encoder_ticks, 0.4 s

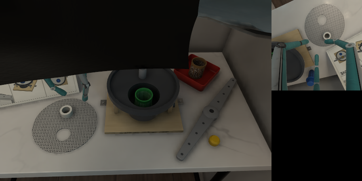R joints 63 40 -95 116 61 -80 38, 458 -105 115, 0 0 -100, 75 66 0, 60, tips 0 -37 200, 31 18 199, -32 18 200. Torso joints 522. Base. Camera 65 -258 560, 66 -2 -75, -2 -100 1
2767,2503,965,3368,2745,1138,2482,60,0,-37,200,31,18,199,-32,18,200,522,0,0,2048

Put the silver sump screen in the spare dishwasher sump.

2732,2403,907,3266,2689,1199,2299,60,0,-37,200,32,18,199,-32,18,200,522,0,0,2048
